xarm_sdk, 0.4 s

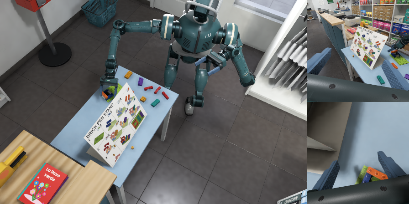R 521 -529 88, 65 0 -76, 0 -100 0, 83. L 446 32 402, 63 -75 -20, -77 -56 -31, 110. Base. Camera 1392 -167 1447, -54 -4 -84, -15 99 5
right.set_servo_cartesian([521.2, -528.8, 87.7, 179.7, -40.5, 0.4])
right.set_gripper_position(643)
left.set_servo_cartesian([446.4, 32.0, 402.3, -122.9, -68.4, -109.1])
left.set_gripper_position(850)
base.move(0.0, 0.0, 0.0)

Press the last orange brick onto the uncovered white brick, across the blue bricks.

right.set_servo_cartesian([495.8, -486.3, 80.4, 180.2, -39.7, 17.4])
right.set_gripper_position(645)
left.set_servo_cartesian([446.4, 32.0, 402.1, -122.9, -68.4, -109.1])
base.move(-0.1, -0.1, 0.0)
